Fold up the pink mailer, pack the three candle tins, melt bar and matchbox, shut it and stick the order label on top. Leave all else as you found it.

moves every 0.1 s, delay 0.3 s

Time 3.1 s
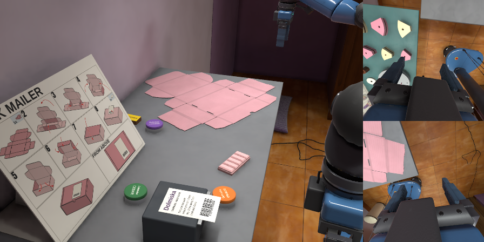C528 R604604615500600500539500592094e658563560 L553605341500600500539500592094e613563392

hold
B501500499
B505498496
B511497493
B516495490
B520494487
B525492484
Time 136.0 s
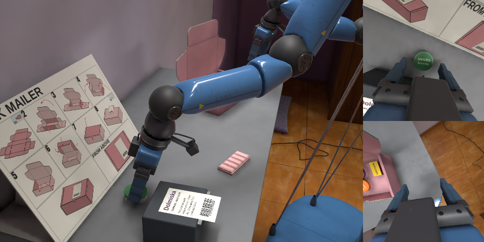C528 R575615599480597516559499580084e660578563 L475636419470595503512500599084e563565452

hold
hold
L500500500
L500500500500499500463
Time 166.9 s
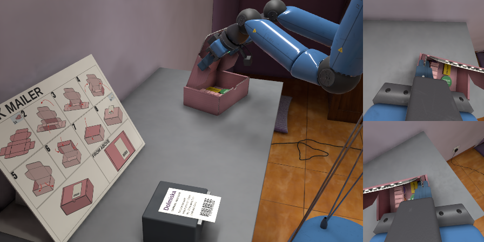C528 R546605581444571542561502579002e651576532 L517605540442572539554498584002e595576455

R510515495510500514500 L508513493510500514500
R510515495510500513500 L507513494509500513500
R508514496508501511500 L506511495508500512500
R505512497506500509500 L504509497506500509500
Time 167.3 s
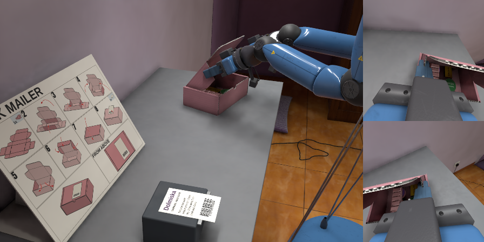C528 R550610578430549552560502580002e667578527 L521610537428550549555497584002e604578441

R503508498503500505500 L502505499504500505500
hold
L500500500500500499500
hold
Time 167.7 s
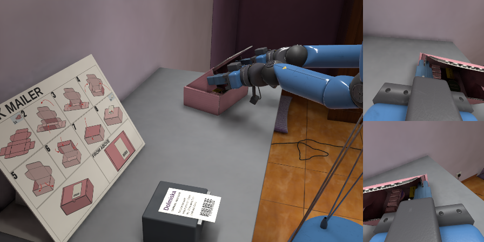C528 R553614577423530556559502581002e673578525 L524614535422531554556498583002e608578436

hold
L500500500500500499540
L500500500500500499540
L500500500500500500540
L500500500500500500540
L500500500500500499540
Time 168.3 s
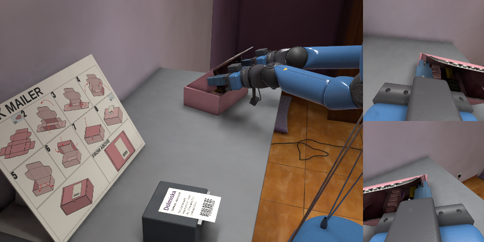C528 R553614577423530556559503580002e674578525 L524615535422531554556497583002e608578436

hold
hold
hold
L502499499
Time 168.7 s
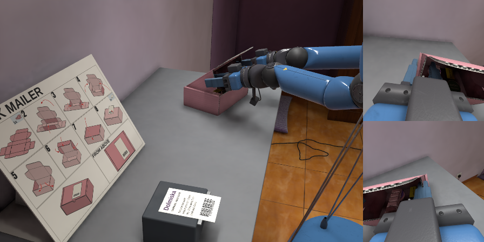C528 R553614577423530556559503580002e674578525 L524615535422531554556497583041e608578436

L509496493
L515492485499500500500
L515486478496504500500
L510480474493508499500
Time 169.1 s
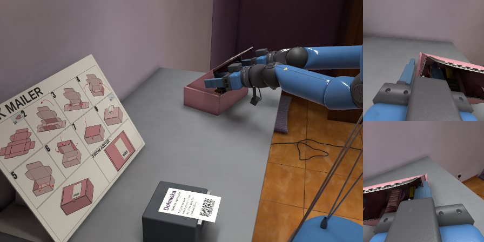C528 R553614577423530556559503580002e674578525 L525614535422531554556497583045e608578435

L500481479492509499500
L492483486493509499500
L489485489492509499500
L488484489491510499500
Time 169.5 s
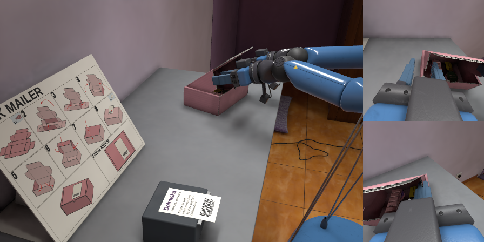C528 R553614577423530556559503580002e674578525 L530608525427536557562502578045e614577425

L486482488490511499500
L485481487489513498500
L484480487489514498500
L485483492488515498500
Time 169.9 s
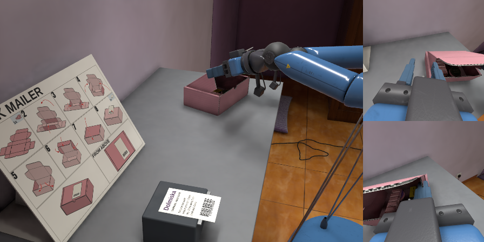C528 R553614577423530556559502580002e674578525 L525600519436545562573510568045e619576425

L487489500487515498500
L490497512488514498500
L494506524488514498500
L497511532487514498500
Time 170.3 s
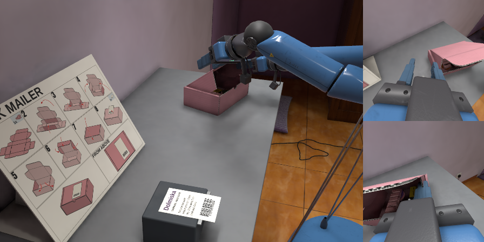C528 R553614577423530556559502580002e674578525 L518592515452558566586518548045e614578434

L498513536487514498500
L498514538488514498500
L498515538488514498500
L498515537488514498500
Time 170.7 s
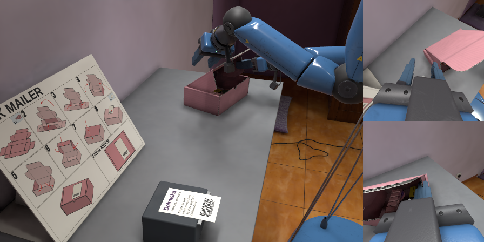C528 R553614577423530556560502580002e674578525 L516595526468571562594522524045e599578444

L498514536488514498500
L498514536488514498500
L498514536488514498500
L498514536488514498500
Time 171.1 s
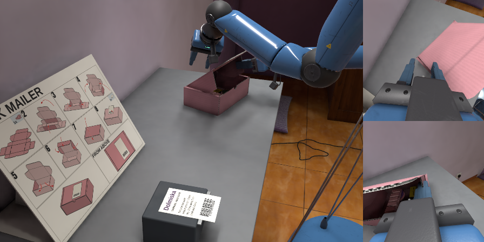C528 R553614577423530556560502580002e674578525 L515602543483583553598521499045e584574458

L497513536488514498500
L500514533489513499500
L506515527492510499500
L511515518495506499500
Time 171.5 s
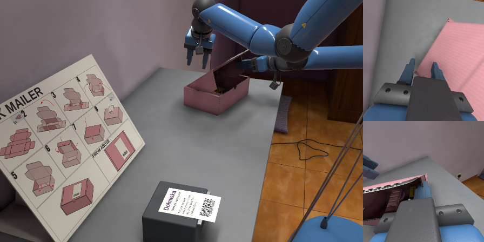C528 R553614577423530556560502580002e674578525 L514609559496592539595515474045e572564475

L512513509497503500500
L510509503
hold
hold
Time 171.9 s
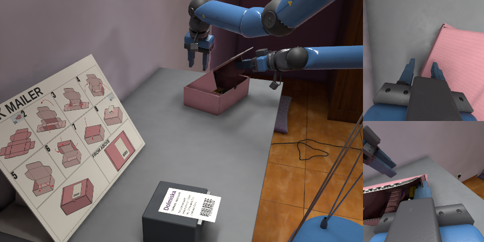C528 R553614577423530556559502580002e674578525 L517615569502596529591510460045e565551490

L500500501
hold
R500500500500500500500
hold
hold
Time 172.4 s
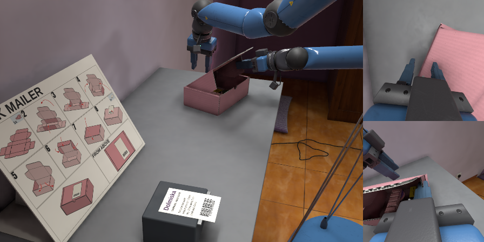C528 R553614577423530556560502580002e674578525 L518617570502596528591510460045e566551491

hold
R500500500500500500538
hold
hold
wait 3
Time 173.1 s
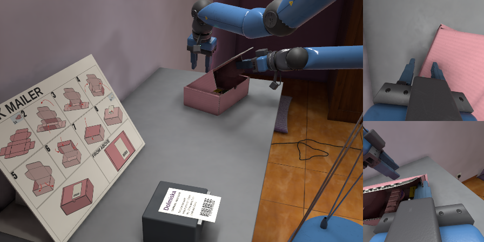C528 R553614577423530556559502580006e674578525 L518617570502596528591510460044e566551491

hold
hold
R503499498
R510497492499500499500
R517494486501499498500
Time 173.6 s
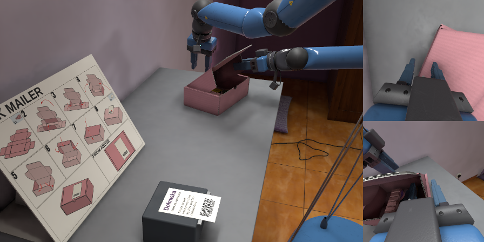C528 R553614577423530556559502580040e674578525 L518617570502596528591510460044e566551491

R520490482505496494500
R519488481508493491500
R514490483510492489500
R509492487511492488500
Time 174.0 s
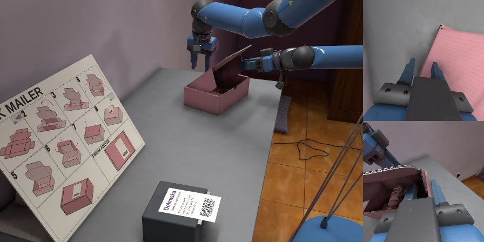C528 R558613572423531556558499581040e679578524 L518617570502596528591510460044e566551491

R506492488511491488500
R506492488511491488500
R507492489511491488500
R506492489511491488500
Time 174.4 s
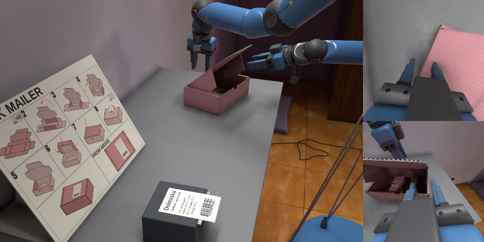C528 R564608565422536551546478586040e688577523 L518617570502596528591510460044e566551491

R505492489511491488500
R504492489511491488500
R502491489511491488500
R500491489510491488500
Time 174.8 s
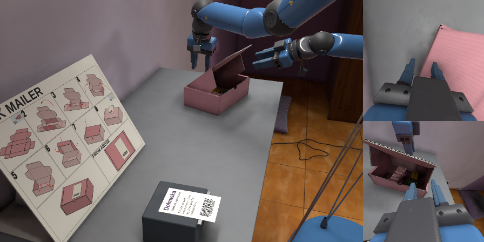C528 R567605560423542547528456585040e691576523 L518617570502596528591510460044e566551491

R498491490510491488500
R495490491511491488500
R493489492511491488500
R492489492511491488500
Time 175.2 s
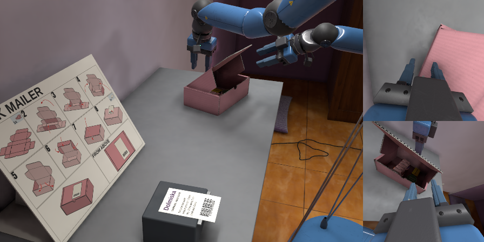C528 R568601555425549544507439579040e692576524 L518617570502596528591510460044e566551491

R491489491511491488500
R490489491511491488500
R490489492511492488500
R490489493511492488500
